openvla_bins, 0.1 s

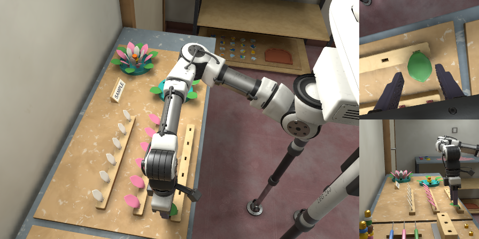R -36 247 810, 3 64 77, -17 76 -63, 54. Base. Camera 1652, 4 -64 -77

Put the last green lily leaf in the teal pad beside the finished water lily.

129 131 130 128 127 127 126 128 128 128
